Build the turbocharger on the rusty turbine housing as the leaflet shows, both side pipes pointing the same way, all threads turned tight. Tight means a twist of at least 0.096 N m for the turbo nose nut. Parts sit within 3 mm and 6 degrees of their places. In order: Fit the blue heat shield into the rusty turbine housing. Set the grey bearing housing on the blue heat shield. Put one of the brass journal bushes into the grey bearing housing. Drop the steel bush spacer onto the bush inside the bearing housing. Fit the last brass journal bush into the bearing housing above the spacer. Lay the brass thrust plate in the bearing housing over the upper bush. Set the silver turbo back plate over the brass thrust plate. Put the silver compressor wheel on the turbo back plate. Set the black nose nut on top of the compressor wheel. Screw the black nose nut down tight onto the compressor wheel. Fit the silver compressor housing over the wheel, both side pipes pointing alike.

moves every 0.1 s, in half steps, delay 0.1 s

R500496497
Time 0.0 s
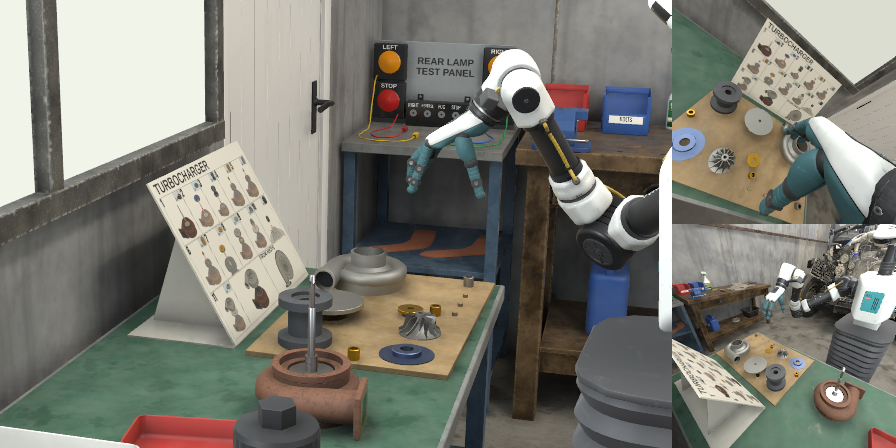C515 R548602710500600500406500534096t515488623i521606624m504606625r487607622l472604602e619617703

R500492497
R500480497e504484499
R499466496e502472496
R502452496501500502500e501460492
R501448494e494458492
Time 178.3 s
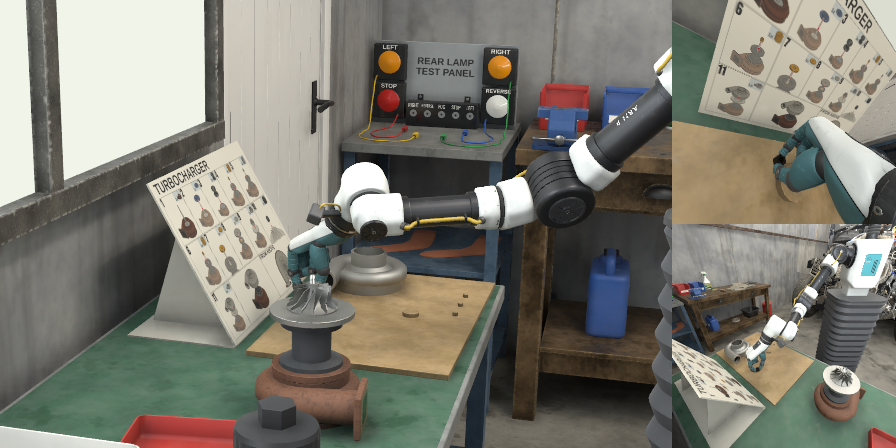C515 R491646704500600500422500562003t515535624i515561625m507545563r490542556l478542551e592595683

R508428407500480500500
R508436397499478498500
R508434397499478498500
R507434395500478500500
R508434397500476500500
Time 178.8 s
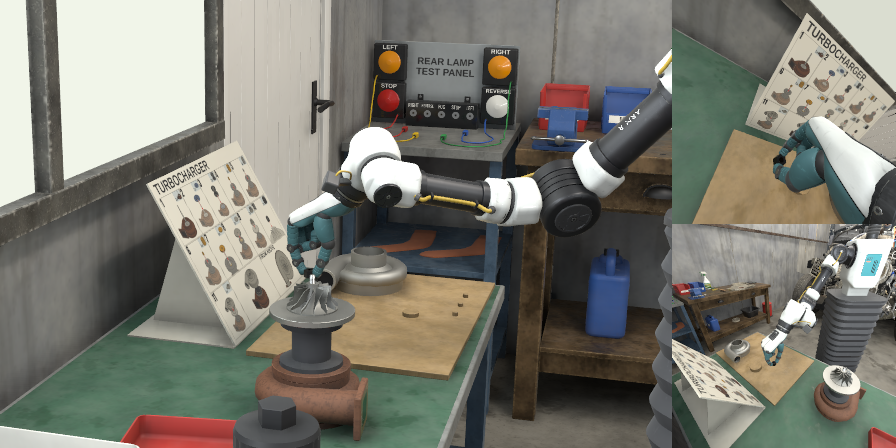C515 R493628681500600500412500548003t515535624i515561625m507545563r490542556l478542551e593597680

R508436397500476500500
R508438397500478500500
R508442392500478500500
R507450390499478498500
R508456388499476498500
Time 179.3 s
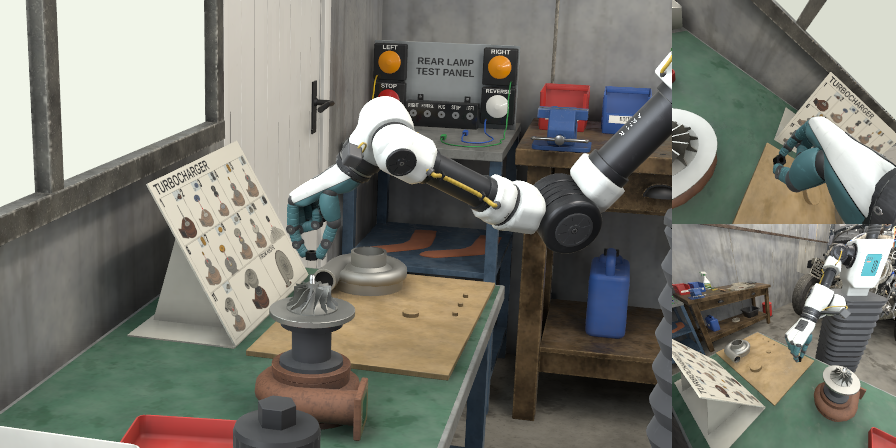C515 R494615657499600501405499531003t515535624i515561625m507545563r490542556l478542551e589600664

R509462389500478500500
R509470398498480501500
R509480414498484501500
R506486434500486500500
R505490452500490500500
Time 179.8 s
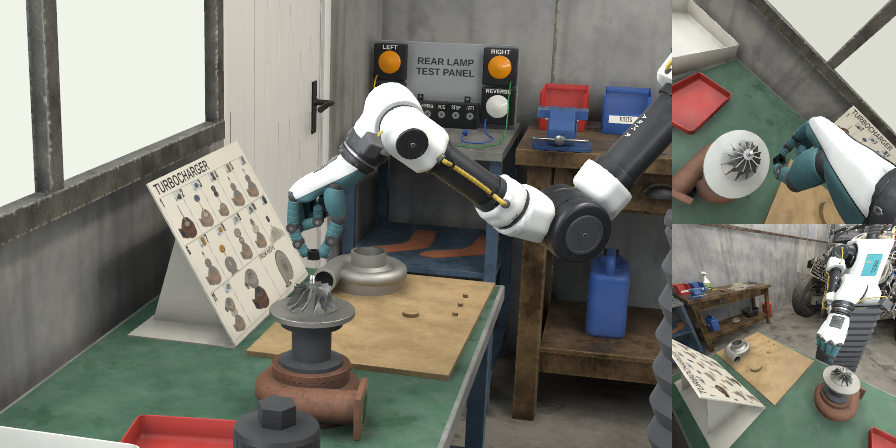C515 R495607629500600500401500512003t515535624i515561625m507545563r490542556l478542551e587598642

R504494474
hold
hold
hold
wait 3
R503500486
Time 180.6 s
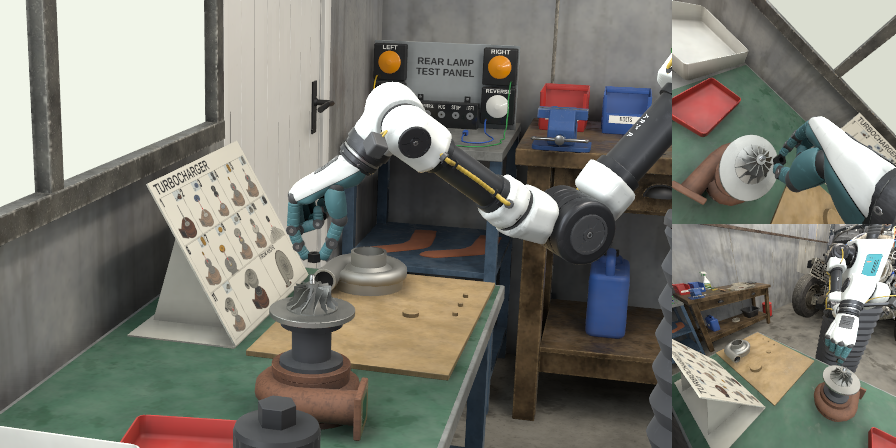C515 R496606624500600500400500509003t515535624i515561625m507545563r490542556l478542551e588597637

R501502476
R501502471
R501502478
R503504486
R503504497
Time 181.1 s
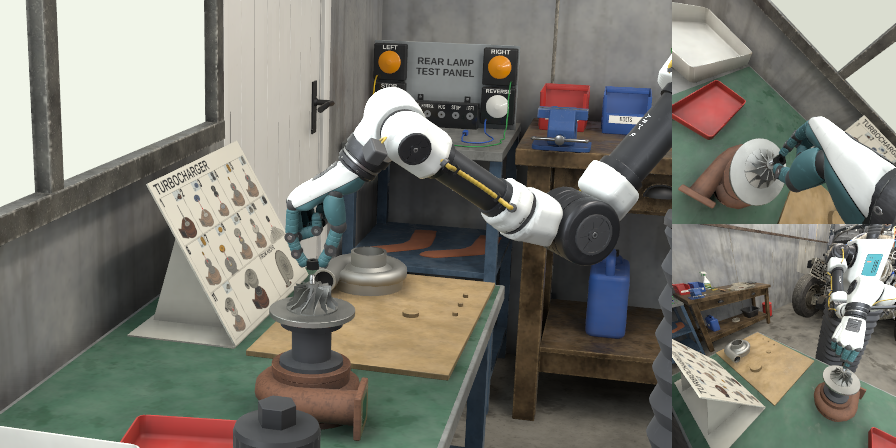C515 R495607619500600500400500509003t515535624i515561625m507545563r490542556l478542551e588597633

R503506501
R503508501
R502510499
R504508498
R504504498
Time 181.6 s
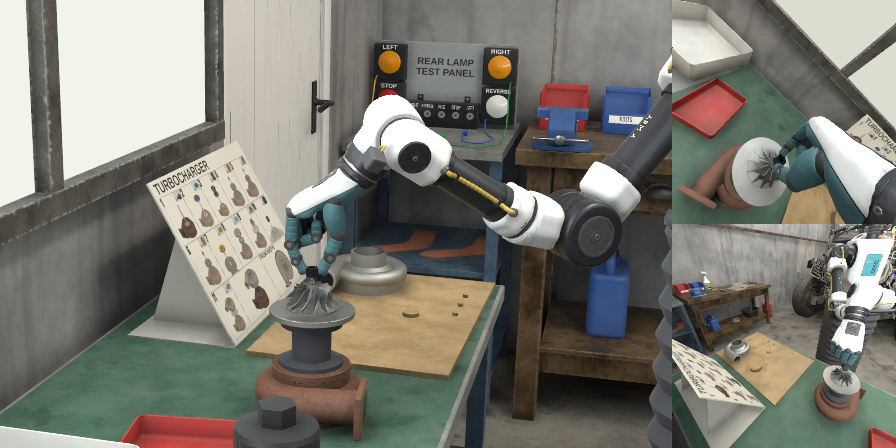C515 R495610619500600500400500509003t515535624i515561625m507545563r490542556l478542551e589598633

R504500498
hold
hold
hold
R504496498500544500500
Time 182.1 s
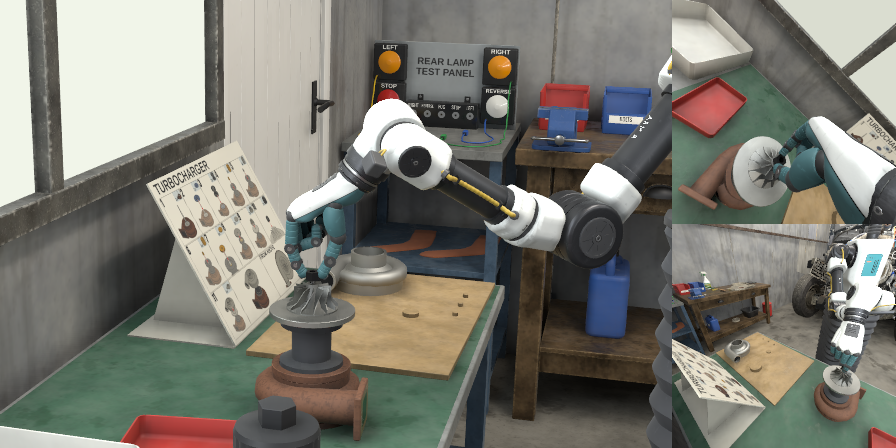C515 R495611619500600500400500509003t515535624i515561625m507545563r490542556l478542551e590598634

R502496499500588500500
R503496497502610499500
R503496497502610499500
R502496499500608500500
R502496499501602502500
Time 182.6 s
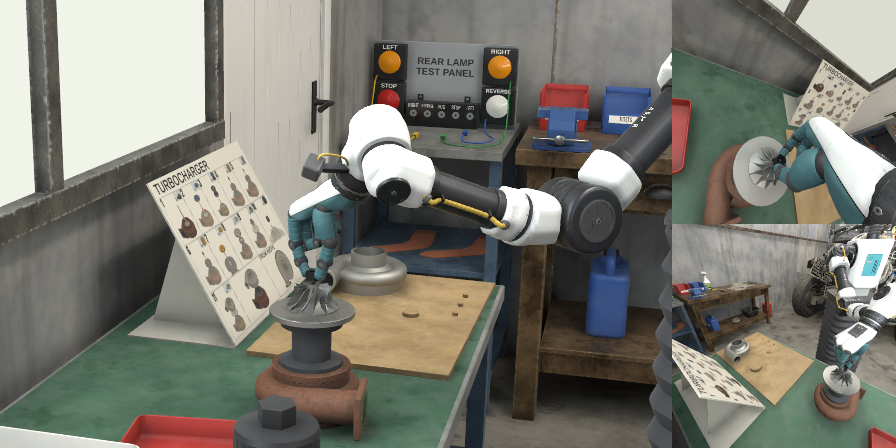C515 R495611619500600500435500576003t514535624i515561625m507545563r490542556l478542551e586590623

R504496500503586501500
R504496500500568500500
R502496499500556500500
R502496499500552500500
R504494500500542500500t501507498i502492498
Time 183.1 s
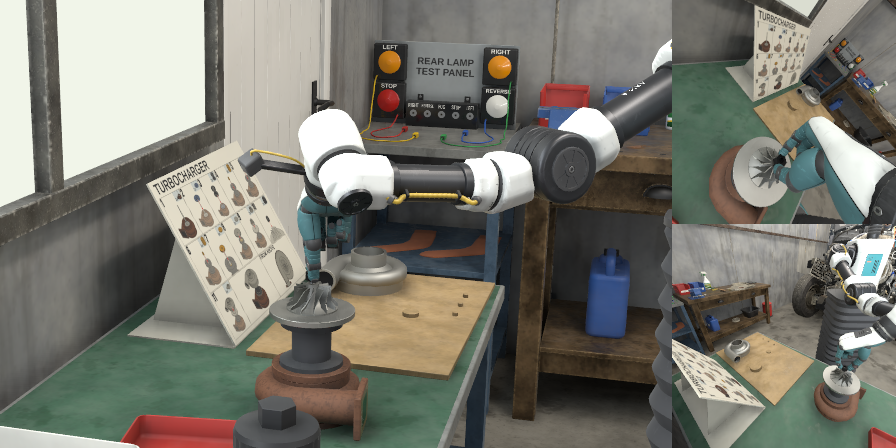C515 R495611619500600501495499600004t514534624i516561625m507545563r490542556l478542551e574571617

R503494501498524501500t501500500i500499500
Rt501498500i500502500
R503494501500498500500t500496500i499504500
R504496500500484500500i500504500
R504498498500464500500t500498500i500502500
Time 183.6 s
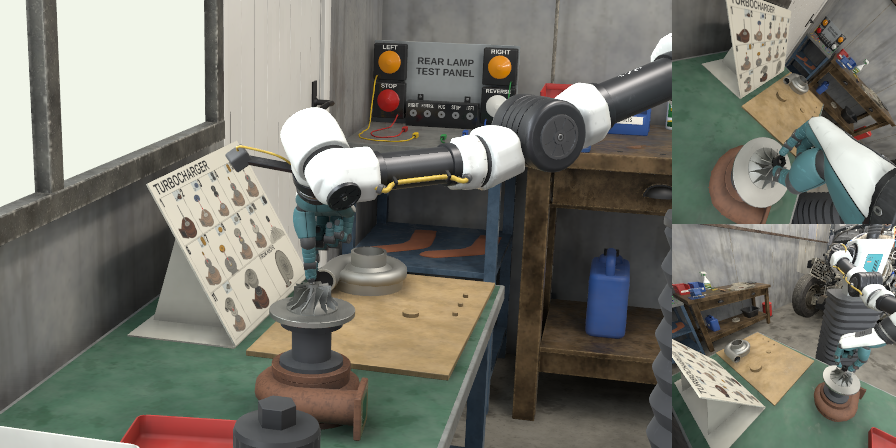C515 R495611619500600500509500600009t514531624i515564625m507545563r490542556l478542551e570561616

R504500498500450500500t501497500i500501500m500500502r500499502l500499501
R504496498500446500500t501497500i500501500m500499507r500498506l501497503
R504496500500442500500i500502500m500498507r500499505l501498506
R504496500500422500500t500498500m500500505l501498505
R504498500501404502500m500501504r500500502l500500502
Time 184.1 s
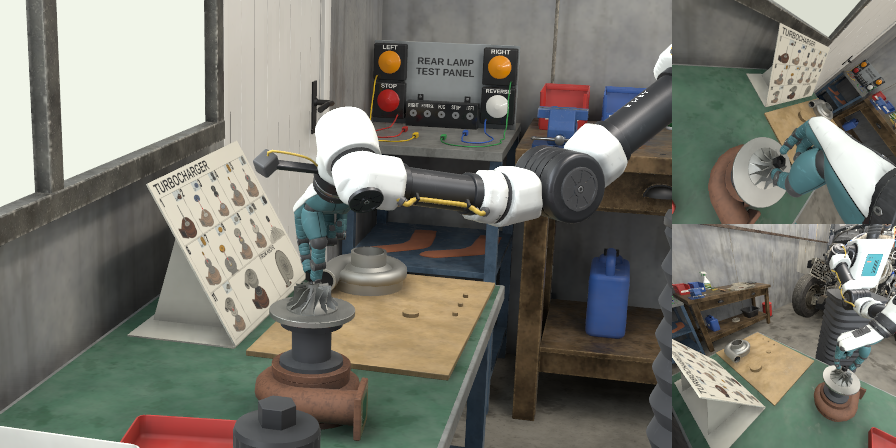C515 R495611619501600500470500595013t515527624i515567625m507544568r490540560l478540554e578578618

R504496500501392502500m500500502r500500502l500500502
R504496498500388500500m500500502r500500502
R502494499500386500500m500500502r500500502l501499502
R502496499500384500500r500500502l501500502
R502496499500384500500r500500502
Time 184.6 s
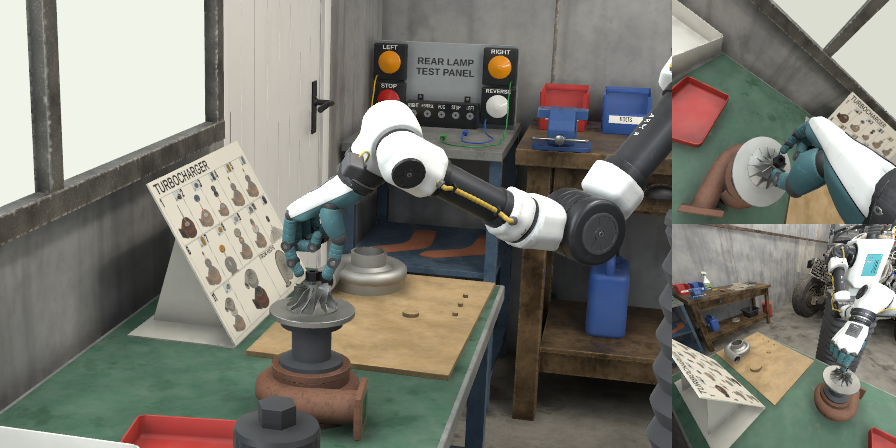C515 R495611619500600500403500524015t515526624i516568625m507544573r490541564l479539558e589596629

R502496499498384501500m500500501r500500502
R502494499498384501500
R504496498500386500500
R504496498499384498500
R502494499497386499500
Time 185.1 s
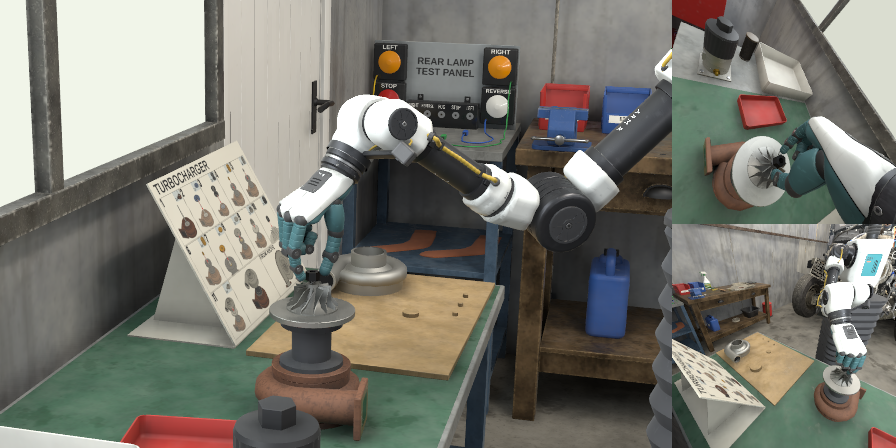C515 R495611619499600501429500430015t515526624i516568625m507544574r490540566l479539559e584596649

R502494499497392499500
R502494499499398498500
R504494498499426498500
R506492498497462499500
hold
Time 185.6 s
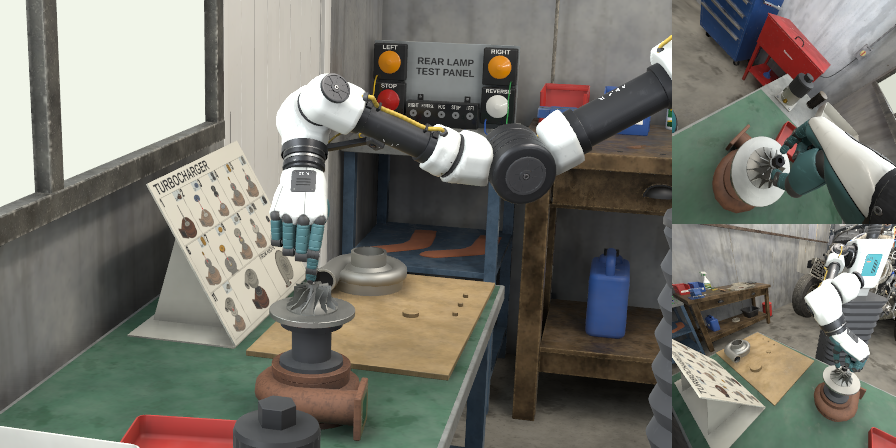C515 R495611619500600500502500400015t515526624i516568625m507544574r490540566l479539559e569578650

hold
hold
hold
hold
R501498497
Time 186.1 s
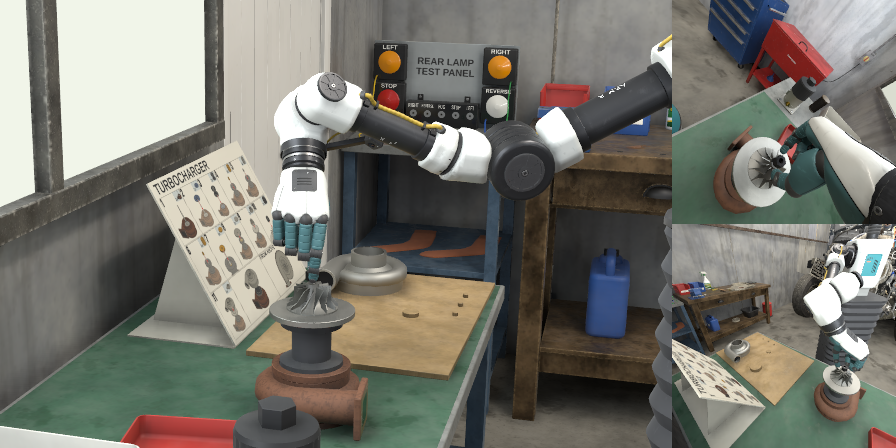C515 R495611619500600499503499400015t515526624i516568625m507544574r490540566l479539559e568577650

hold
R502498499
R504498500501500502500
hold
R504496498
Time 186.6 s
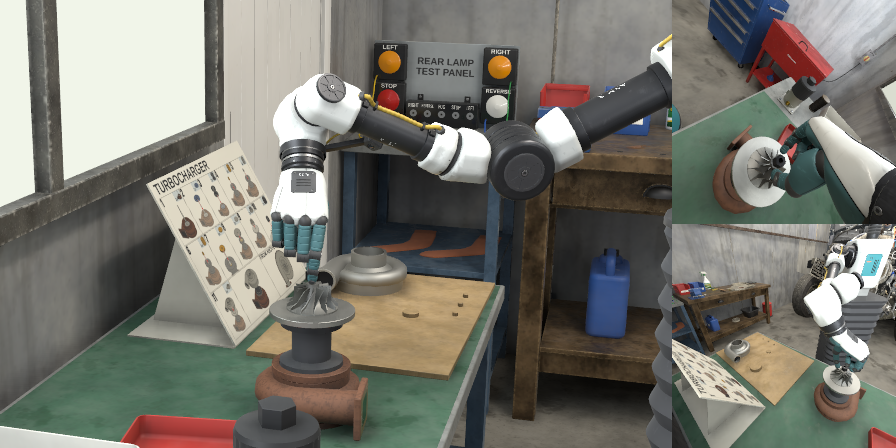C515 R495611619500600500503500400015t515526624i516568625m507544574r490540566l479539559e568577650

Rt500506500i500495500
R504496498500494500500t500511501i500490501
R504496498500490500500t500506500i500494500
R504496498500492500500t501505499i501494499r500500499
Rt501511496i502490496m500500497r500500497l500500498
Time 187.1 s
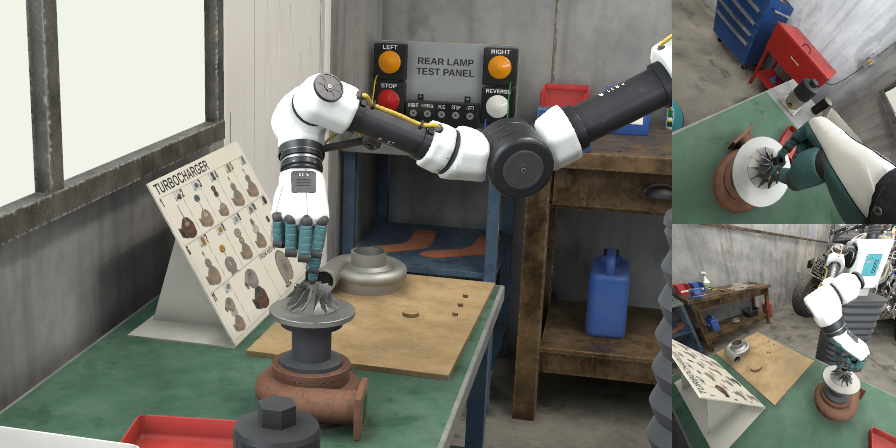C515 R495611619500600500508500400006t515532625i515561626m507544574r490540566l479539559e568576649

Rt502517494i503484494
R504494498500502500500i502485494m500500497r500500497l501500497
Rt501517494i502485494m500500497r500500497
R504494498500510500500m500500497l501501498
R502494499501540502500m500500497r500500497l500500498
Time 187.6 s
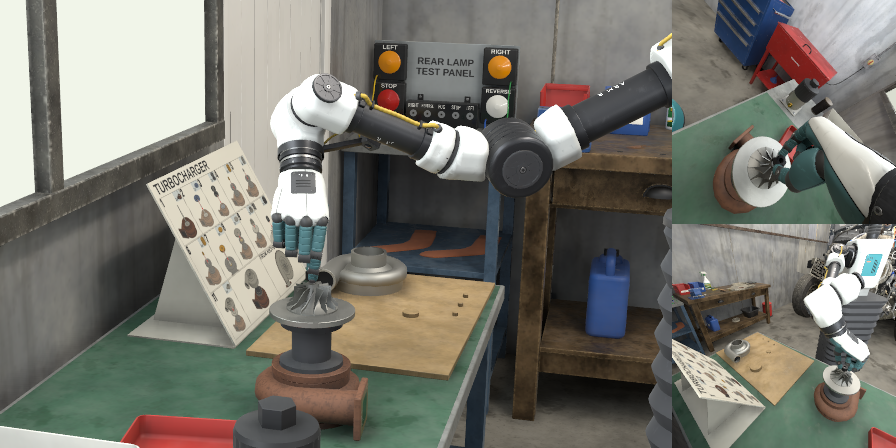C515 R495611619500600500507500400004t515533624i516560625m507544570r490540562l479539556e568576649

R504494498501570502500m500500497l500500498
R504494500500592500500
R502496499500606500500t502516495m500500497r500501497l500501498
R501494497500614500500
R503494497501616502500t503516495m500500497l500501498
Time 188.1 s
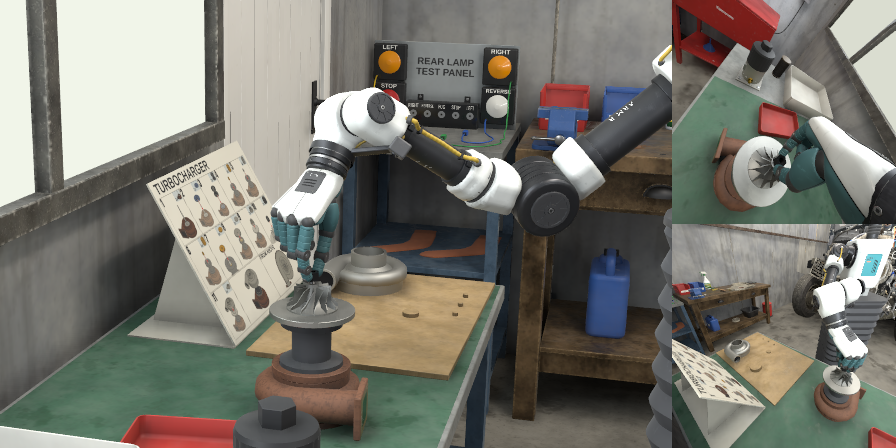C515 R495612619500600500440500420004t514534624i516560625m507544565r490541558l479540553e579591653

R502494499501616502500
R502494499500618500500m500501498r500501499l500501499
R502494499500618500500
R502494499502618499500
R502494499502618499500r499501499
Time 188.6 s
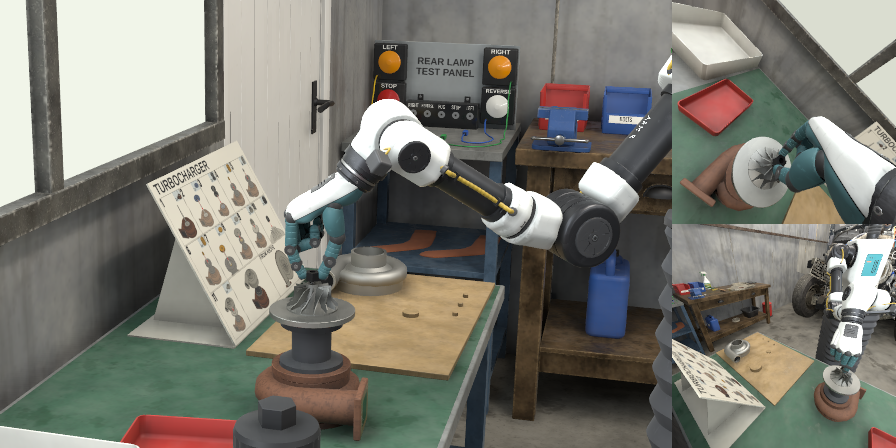C515 R495612619500600499401500510004t514533624i516560625m507545563r490542556l478542551e589598636

R501494497502618499500
R501494497502614499500
R502494499502608499500
R502494499502600499500
R502494499502580499500
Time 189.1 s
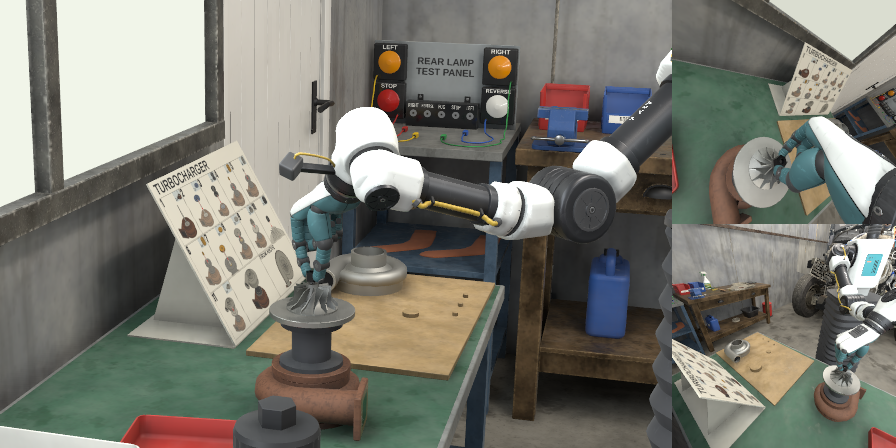C515 R495612619500600499446501584004t513533624i516560625m507545563r489543556l478542551e583586621

R504494498501560497500t505517494i502486495r500501500
R504494498501550497500
R502494499499550498500
R504494500499540498500t503508498i501492498
R504494500499524498500t500499500i500499500r500499500
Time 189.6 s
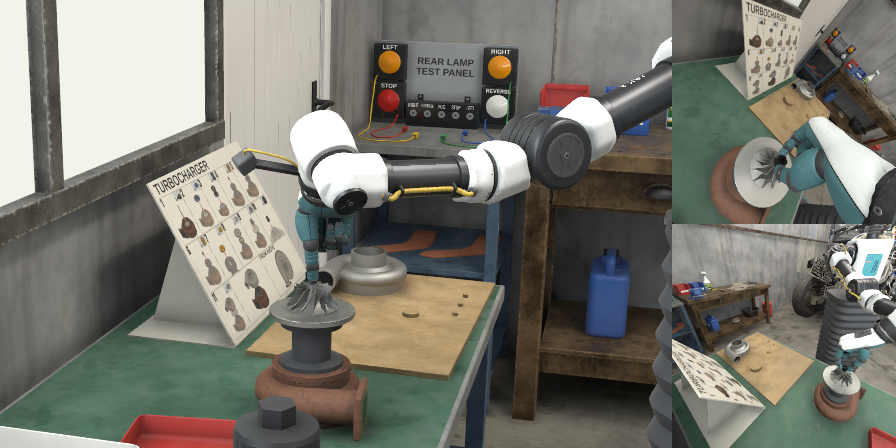C515 R495612619499600500504500600004t512534624i516561625m507545563r490543556l478542551e572567616

Rt500497500i500502500
R504494500499498498500t500496500i500503499
R506496499500484500500t501493500i500505499m500500502r500499502l500499501
R506498499500466500500t502494500i500506500m500497504r500500504l500500503
R506498499500452500500i500503501m499499506r500499503l500499504
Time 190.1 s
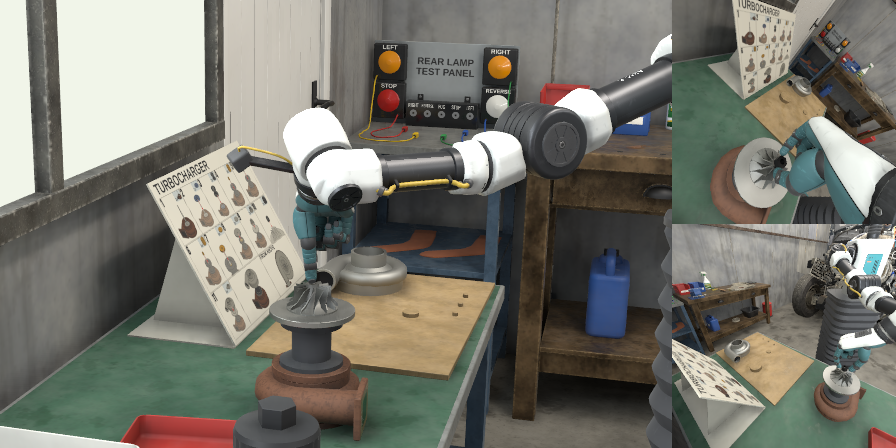C515 R495611619500600500503500600012t513528624i515565624m507545564r490542557l478541552e571563616

R504496500500448500500m499500506r500499506
R504498498502444499500m500500506r500499505l501497504
R504498498502426499500t501500501m500500502r500499505l501498503
R504498498500406500500m500500502r500500502l501499503
R504496500500394500500m500500502r500500502
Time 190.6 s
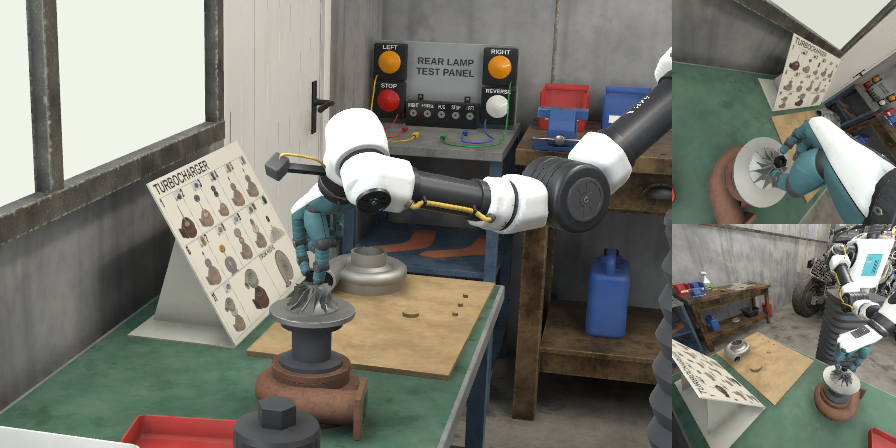C515 R495612619501600500450500586015t514525624i516568626m506543571r490540565l478539558e580582619

R503494501501388502500i499500500
R502496499501384502500m500500502l500500501
R502496499500384500500
R504496498500384500500
R504494498500386500500m500500501
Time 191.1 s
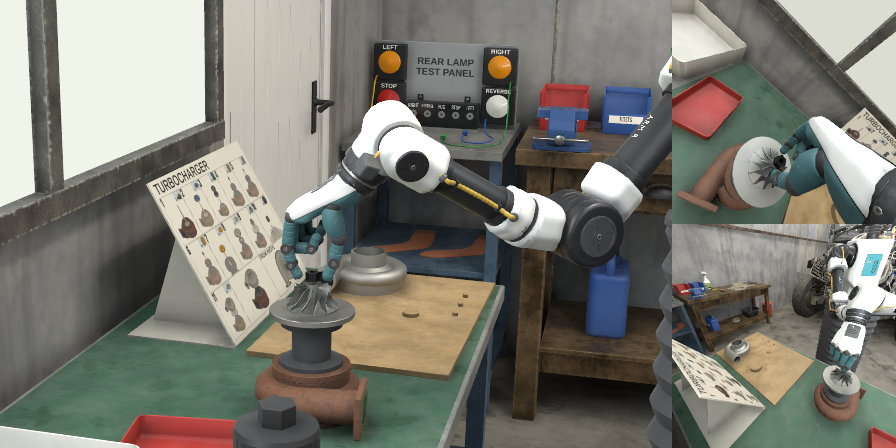C515 R495611619500600501400500506015t515526625i515568626m506543573r490540566l478539560e589597632

R502496499498384501500
R502496499499382498500
R502496499499384498500
R502494499497386499500
R504494498497394499500
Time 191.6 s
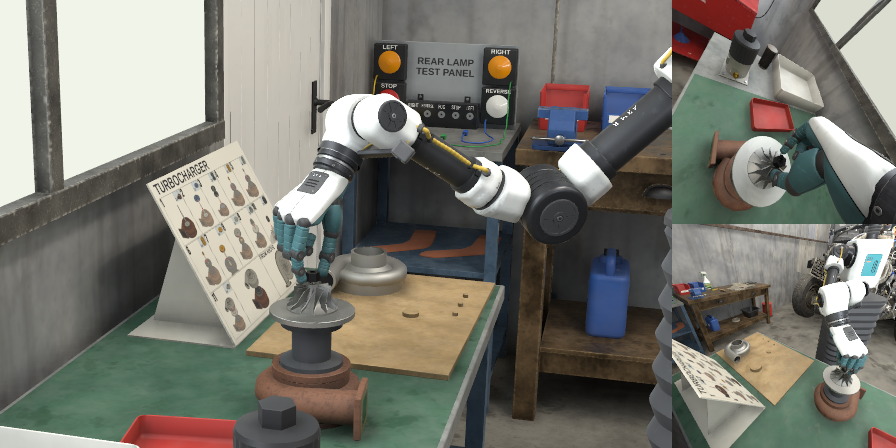C515 R495612619499600501443501418015t515526625i515568626m507543574r490540566l478539560e581593651

R504494498497404499500
R504494498499422498500
R504494500500456500500
R504494500500484500500
hold
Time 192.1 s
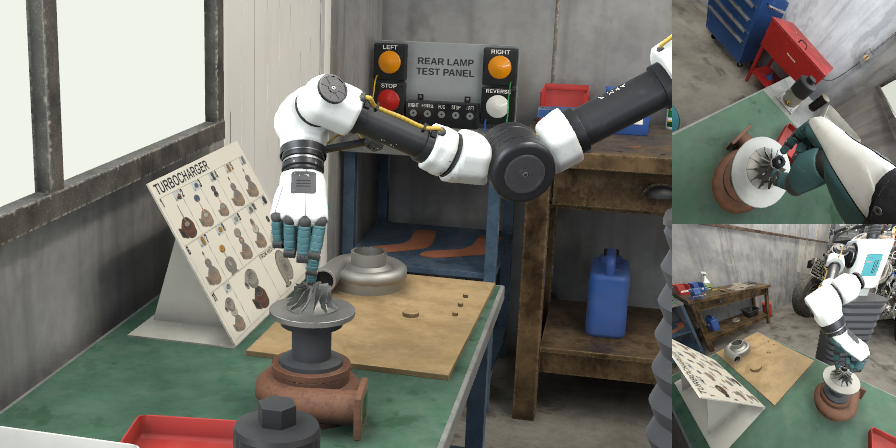C515 R495611619500600500503500400015t515526625i515568626m507543574r490540566l478539560e569577650

hold
hold
hold
R503496497500494500500t500506500i501490500
R504496498500490500500i501489500
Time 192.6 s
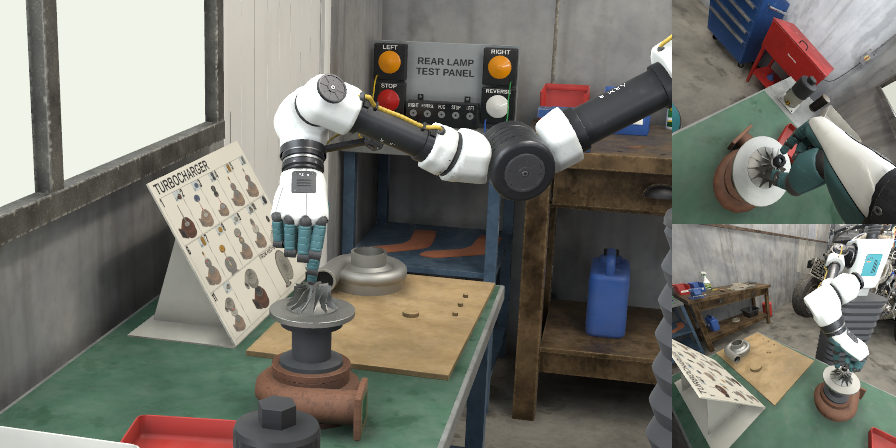C515 R495611619500600500503500400015t515526625i515568626m507543574r490540566l478539560e568577650

Rt500506500i501493500
Rt500506500
Rt500502499i501496499
Rt501507498i502489497m500500499r500500499l501500499
R504496498500502500500t501512495i503483494m500500497r500500497l501500497
R504496498500508500500t501516494i503480492
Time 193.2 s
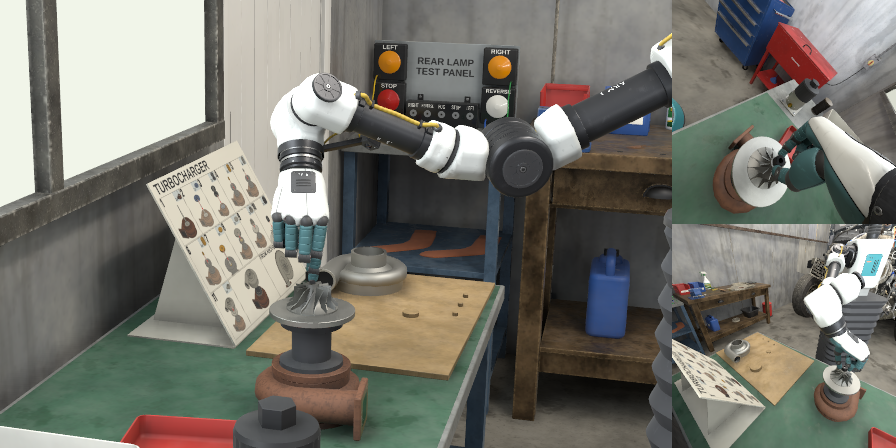C515 R495611619500600500508500400005t515532625i516561626m507543574r490540566l478539559e568575649

R503496501500536500500t502517494m500500497r500500497l501501497
R503496501501568502500m500500497r500500497l501501497
R504496500501592502500i503482493m500500497
R504496500500606500500m500500497r500500497l500500498
R504496500500614500500m500500497r500500497l500500498
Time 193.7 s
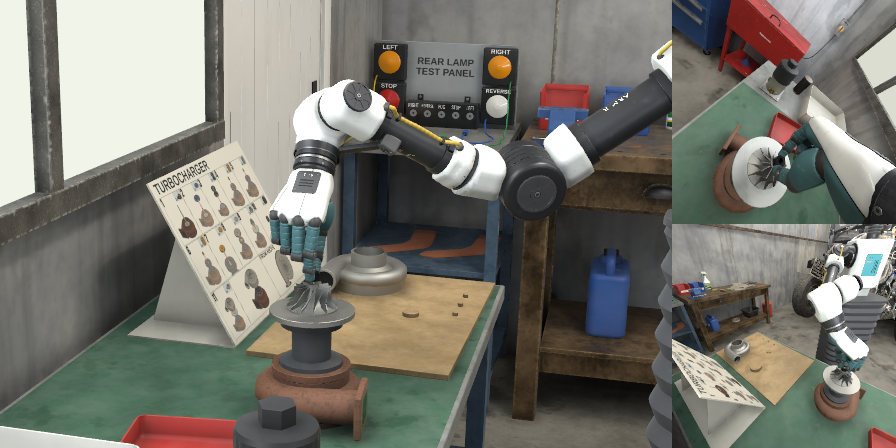C515 R495611619500600500467500406004t515533624i516559626m507544569r490540561l479540555e575587653

R504496498500618500500
R504496498501616502500m500500497r500501497l500501498
R504496498503618501500
R504496498502618499500m500500497
R504496498502618499500
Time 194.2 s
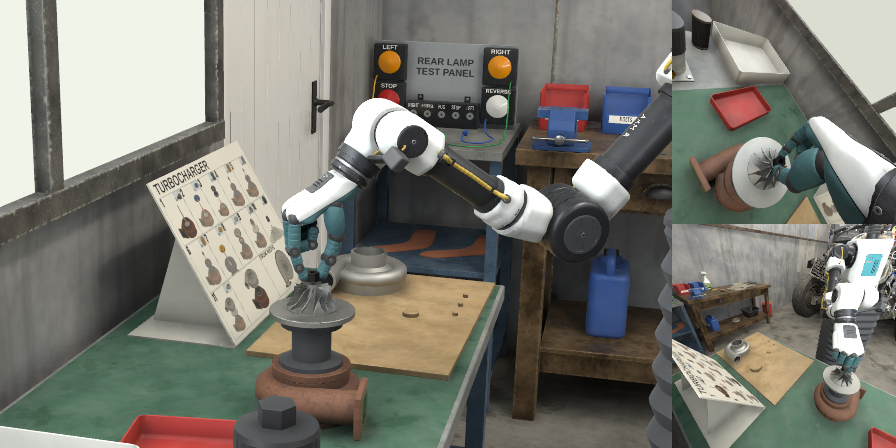C515 R495612619500600499403500478004t515533624i516559626m507544565r490541557l479540552e588598641

R504496498502618499500m500501498r500501499l500501499
R504496498502618499500
R503494497502614499500
R503494497503608501500r499502499
R503494497503598501500
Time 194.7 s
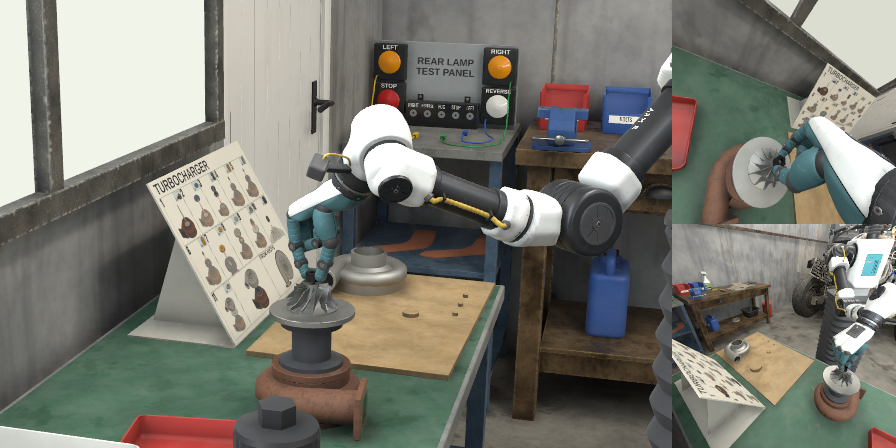C515 R495612619500600499431501572004t514532624i516559626m507545563r490542556l478542551e585590623

R503494497502580499500
R503494497499560498500
R501494497500550500500
R501494497500548500500t505517495
R503494497500542500500t504510497i502489496
